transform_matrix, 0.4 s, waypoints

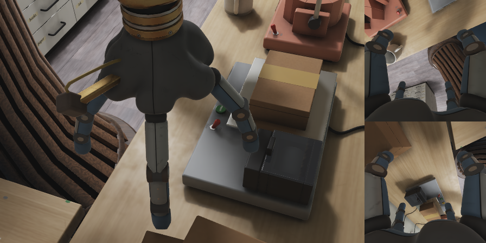R 444 -554 239, 0 0 -100, 0 100 0, 195, tips 0 -110 179, 109 0 179, 0 109 179, -109 0 179. L 497 -5 226, 0 0 -100, 0 -100 0, 195, tips 0 110 179, 110 0 179, 0 -110 179, -110 0 179. Camera 490 -921 660, -4 69 -72, 100 2 -4
right matrix: -1.000 0.000 0.000 0.444 0.000 1.000 0.000 -0.554 0.000 0.000 -1.000 0.239; gripper: 0.195; thumb: 0.000 -0.110 0.179; index: 0.109 0.000 0.179; middle: 0.000 0.109 0.179; ring: -0.109 0.000 0.179
left matrix: 1.000 0.000 -0.002 0.497 0.000 -1.000 0.000 -0.005 -0.002 0.000 -1.000 0.226; gripper: 0.195; thumb: 0.000 0.110 0.179; index: 0.110 0.000 0.179; middle: 0.000 -0.110 0.179; ring: -0.110 0.000 0.179

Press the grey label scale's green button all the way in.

right matrix: -1.000 0.000 0.000 0.444 0.000 1.000 0.000 -0.555 0.000 0.000 -1.000 0.239; gripper: 0.122; thumb: 0.000 -0.045 0.189; index: 0.073 0.003 0.190; middle: 0.000 0.073 0.190; ring: -0.073 0.002 0.190
left matrix: 1.000 0.000 -0.002 0.497 0.000 -1.000 0.000 -0.006 -0.002 0.000 -1.000 0.226
